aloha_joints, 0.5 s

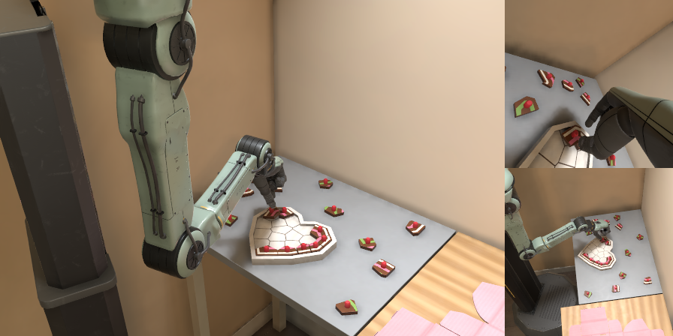R joints -37 -8 111 5 -62 -28, 431 291 879, 22 -8 -97, 49 87 4, 10, tips 19 36 149, 21 77 150, 8 52 89, -13 48 79. Torso joints 756. Camera -115 -803 1719, 35 78 -52, 90 -43 -4
[-0.649, -0.139, 1.938, 0.087, -1.086, -0.492, 0.08, 0.019, 0.036, 0.149, 0.021, 0.077, 0.150, 0.008, 0.052, 0.089, -0.013, 0.048, 0.079, 0.756]

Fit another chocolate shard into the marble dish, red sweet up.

[-0.671, -0.152, 1.867, 0.067, -0.994, -0.476, 0.03, 0.019, 0.041, 0.149, 0.021, 0.073, 0.150, 0.008, 0.052, 0.089, -0.013, 0.048, 0.080, 0.756]
